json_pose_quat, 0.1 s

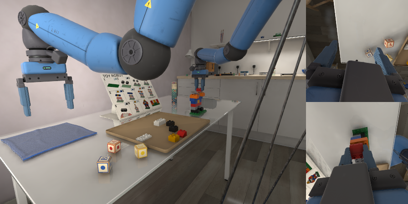R 550 -505 151, 0 0 -100, -99 -12 0, 30. L 509 373 183, 0 0 -100, 0 -100 0, 94. Base. Camera -17 484 276, 70 -69 -19, -70 -71 -3
{"right": {"position": [0.550, -0.505, 0.151], "rotation": [0.000, -0.749, 0.663, 0.003], "gripper": 0.030}, "left": {"position": [0.509, 0.373, 0.183], "rotation": [0.000, 1.000, 0.000, 0.000], "gripper": 0.094}, "base": [0.000, 0.000, 0.000]}

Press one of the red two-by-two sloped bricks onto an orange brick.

{"right": {"position": [0.550, -0.505, 0.143], "rotation": [0.001, -0.749, 0.663, 0.002], "gripper": 0.001}}
